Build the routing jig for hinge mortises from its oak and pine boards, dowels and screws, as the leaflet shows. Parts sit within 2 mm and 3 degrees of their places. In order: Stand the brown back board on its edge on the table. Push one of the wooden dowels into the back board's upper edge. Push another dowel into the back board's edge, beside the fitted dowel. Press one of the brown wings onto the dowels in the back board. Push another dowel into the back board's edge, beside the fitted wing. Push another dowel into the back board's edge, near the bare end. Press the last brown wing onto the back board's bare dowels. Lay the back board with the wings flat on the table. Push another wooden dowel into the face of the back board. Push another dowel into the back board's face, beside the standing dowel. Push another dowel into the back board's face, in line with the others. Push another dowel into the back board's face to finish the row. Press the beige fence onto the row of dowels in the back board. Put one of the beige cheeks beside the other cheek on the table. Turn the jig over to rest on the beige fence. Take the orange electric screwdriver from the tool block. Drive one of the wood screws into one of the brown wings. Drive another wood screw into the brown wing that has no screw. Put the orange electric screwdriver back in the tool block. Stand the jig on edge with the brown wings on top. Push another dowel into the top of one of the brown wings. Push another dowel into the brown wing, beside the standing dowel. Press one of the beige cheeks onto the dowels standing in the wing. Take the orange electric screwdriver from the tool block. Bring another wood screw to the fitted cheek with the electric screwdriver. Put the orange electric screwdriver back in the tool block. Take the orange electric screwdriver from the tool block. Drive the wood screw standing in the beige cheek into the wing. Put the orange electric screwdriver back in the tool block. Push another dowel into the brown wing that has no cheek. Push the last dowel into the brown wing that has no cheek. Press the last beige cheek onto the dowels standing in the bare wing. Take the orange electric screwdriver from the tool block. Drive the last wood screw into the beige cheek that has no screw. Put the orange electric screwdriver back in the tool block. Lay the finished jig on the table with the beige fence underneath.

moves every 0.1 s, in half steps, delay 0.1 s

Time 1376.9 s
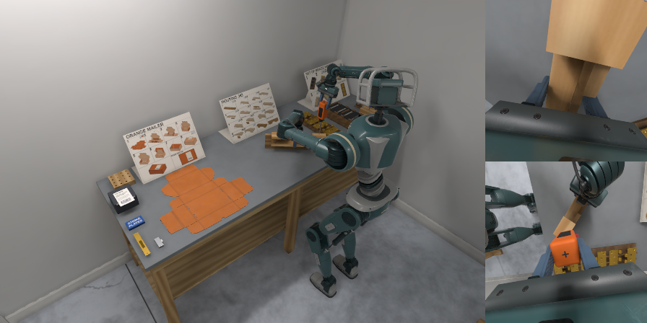C539 R614741665485598489435499576042e696699678 L578809664501600501508499600058e551734596

R498532502
hold
R496532502
R496532502
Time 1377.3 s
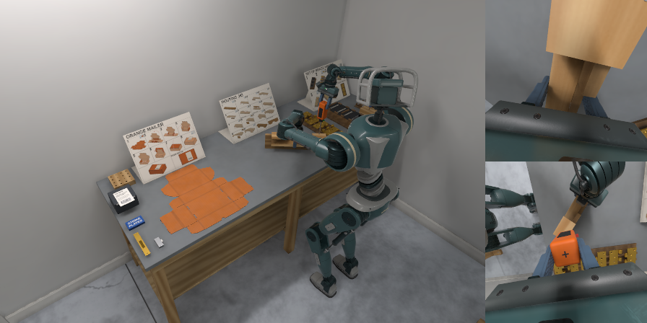C539 R615741665485598489435499576042e696699678 L578809664501600501508499600058e551734596

R496532502
hold
R498532502
R498534502
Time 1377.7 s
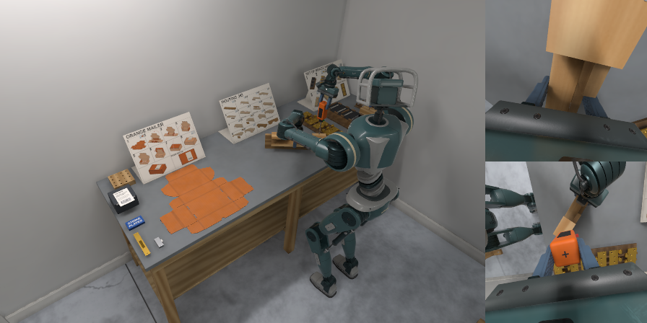C539 R614742665486598488435499576042e696699678 L578809664501600501508499600058e551734596

hold
R496534502
hold
R496534502
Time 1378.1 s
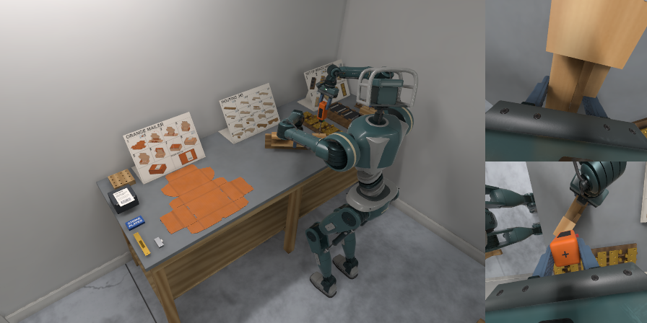C539 R614742665485598489435499576042e696700678 L578809664501600501508499600058e551734596

hold
R496534502
R496534502
R498534502
